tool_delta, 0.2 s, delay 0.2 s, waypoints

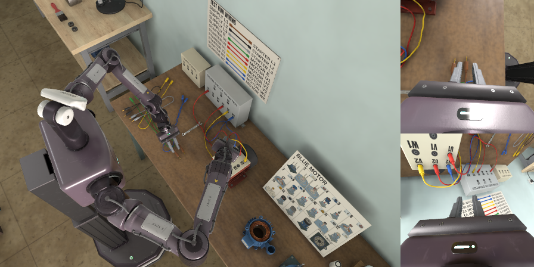R 122 1196 629, 19 62 76, -85 -29 44, 23. L -138 1457 720, 33 82 -47, -82 0 -57, 23. Base. Camera 1520, 0 87 49, 100 0 0

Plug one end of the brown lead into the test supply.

R501500500500500500500 L489500515500500500500 B501500500
